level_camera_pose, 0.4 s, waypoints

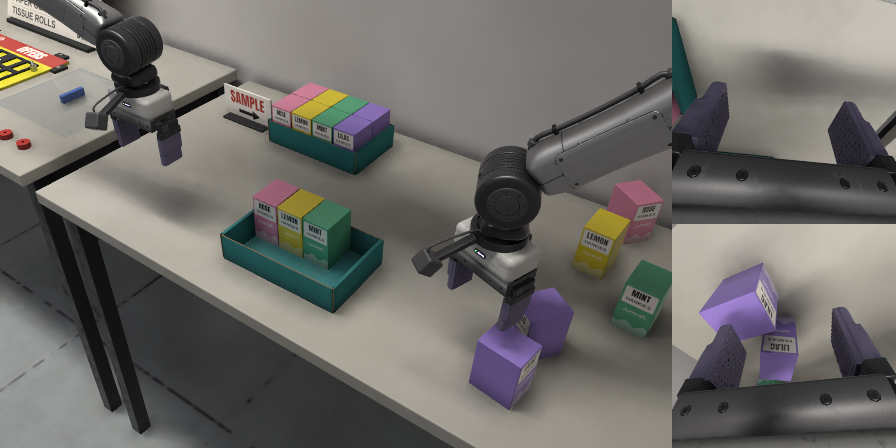R 200 582 595, 0 100 0, -57 0 82, 80. L -307 552 919, 0 100 0, -81 0 58, 94. Base. Camera 715, 1 62 79, 100 -1 0
R550646399500600500443500582080 L423638480500600500419500558094 B500500500

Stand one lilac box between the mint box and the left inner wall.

R558646389500600500428500569080
